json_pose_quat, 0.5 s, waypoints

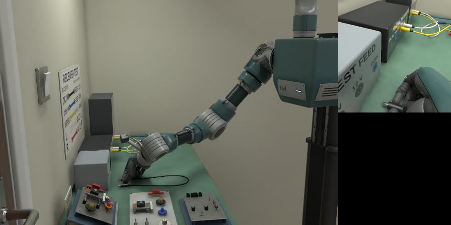R 639 -208 -3, 49 -12 -86, -23 -97 1, 1, tips 18 34 107, 18 56 109, 6 44 74, -10 41 66, -21 40 59. Base. Camera 874 922 495, -34 -92 -21, -94 35 -1
{"arm": {"position": [0.639, -0.208, -0.003], "rotation": [0.034, 0.959, -0.109, 0.258], "gripper": 0.001, "thumb": [0.018, 0.034, 0.107], "index": [0.018, 0.056, 0.109], "middle": [0.006, 0.044, 0.074], "ring": [-0.010, 0.041, 0.066], "little": [-0.021, 0.040, 0.059]}, "base": [0.000, 0.000, 0.000]}

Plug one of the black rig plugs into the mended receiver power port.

{"arm": {"position": [0.637, -0.207, 0.006], "rotation": [0.034, 0.960, -0.109, 0.256], "gripper": 0.000, "thumb": [0.021, 0.060, 0.089], "index": [0.025, 0.032, 0.089], "middle": [0.006, 0.044, 0.069], "ring": [-0.010, 0.041, 0.061], "little": [-0.020, 0.041, 0.055]}}
